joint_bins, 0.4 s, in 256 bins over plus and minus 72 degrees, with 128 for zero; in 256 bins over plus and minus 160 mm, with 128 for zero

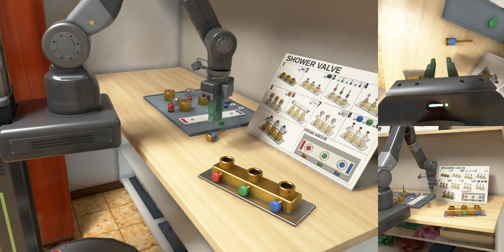R joints 6 45 104 3 32 50, 458 -103 900, -1 3 -100, 86 52 1, 27. Torso joints 539. Base. Camera 53 -951 1258, 33 86 -38, 94 -34 2

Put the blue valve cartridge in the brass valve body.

129 133 114 137 149 95 92 128 128 128 128
